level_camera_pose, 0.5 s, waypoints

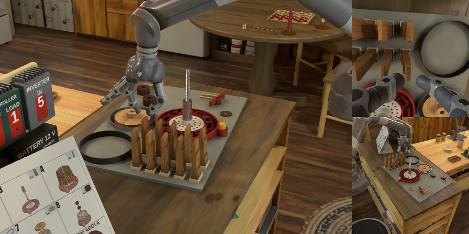R -94 629 1258, -7 100 3, -94 -8 33, 17, tips 0 -21 175, 30 120 161, 0 19 178, -30 124 157. Base. Camera 806, 0 46 89, 100 -1 0
R476657564493600503406492533017t500500500i500500500m500500500r500500500 B500500500

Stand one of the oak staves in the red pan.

R477666565493600502406492533010t500504500i500504496m500496500
